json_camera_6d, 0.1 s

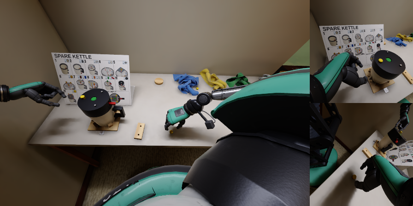R 92 128 557, -3 64 77, -99 11 -13, 26, tips 15 18 124, 15 75 126, 6 43 74, -10 40 66, -21 39 60. L -421 -14 478, 62 52 59, -6 78 -63, 20, tips 15 -23 125, 15 -71 125, 6 -43 74, -10 -40 66, -21 -39 60. Base. Head -32 48. Camera 566, 3 -63 -78
{"right": {"position": [0.092, 0.128, 0.557], "rotation": [0.166, 0.765, -0.622, -0.986, 0.108, -0.130], "gripper": 0.026, "thumb": [0.015, 0.018, 0.124], "index": [0.015, 0.075, 0.126], "middle": [0.006, 0.043, 0.074], "ring": [-0.010, 0.040, 0.066], "little": [-0.021, 0.039, 0.060]}, "left": {"position": [-0.421, -0.014, 0.478], "rotation": [0.784, -0.354, -0.510, -0.055, 0.778, -0.626], "gripper": 0.020, "thumb": [0.015, -0.023, 0.125], "index": [0.015, -0.071, 0.125], "middle": [0.006, -0.043, 0.074], "ring": [-0.010, -0.040, 0.066], "little": [-0.021, -0.039, 0.060]}, "base": [0.000, 0.000, 0.000], "head": [-0.558, 0.838]}

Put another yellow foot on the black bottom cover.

{"right": {"position": [0.091, 0.131, 0.560], "rotation": [0.170, 0.764, -0.622, -0.985, 0.112, -0.132], "gripper": 0.025, "thumb": [0.015, 0.019, 0.125], "index": [0.015, 0.073, 0.126], "middle": [0.006, 0.043, 0.073], "ring": [-0.010, 0.040, 0.066], "little": [-0.021, 0.039, 0.059]}, "left": {"position": [-0.421, -0.014, 0.478], "rotation": [0.784, -0.355, -0.510, -0.055, 0.778, -0.626], "gripper": 0.020, "thumb": [0.015, -0.023, 0.125], "index": [0.015, -0.071, 0.125], "middle": [0.006, -0.044, 0.074], "ring": [-0.010, -0.040, 0.065], "little": [-0.022, -0.039, 0.060]}, "base": [0.000, 0.000, 0.000], "head": [-0.558, 0.838]}
